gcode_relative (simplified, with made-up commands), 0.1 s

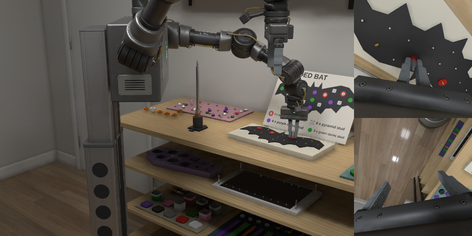R 477 -415 450, 0 0 -100, 0 100 0, 110. L 660 174 45, 0 0 -100, -97 26 0, 13. Base. Camera 286 -1647 679, -6 95 -29, 100 6 -2

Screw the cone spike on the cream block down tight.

T2 G91 G1 X-0.2 Y0.3 Z0.0 A-0.1 B0.0 C-1.2 S27.8
